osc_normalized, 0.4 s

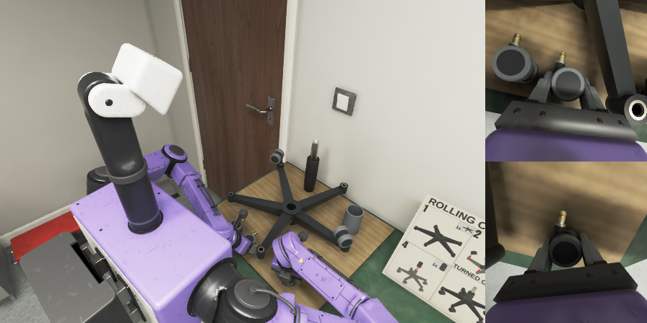R 363 -159 33, 20 7 -98, 31 -95 0, 52. L 372 18 32, 59 -2 -81, -4 -100 0, 53. Base. Camera -94 -414 904, 57 55 -62, 68 -74 -3

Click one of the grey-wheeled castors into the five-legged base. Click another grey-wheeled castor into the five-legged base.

[0.213, 0.025, 0.459, -0.192, -0.011, 0.170, 0.10, -0.006, 0.020, 0.253, -0.104, 0.093, 0.112, 0.09, 0.000, 0.000, 0.000]
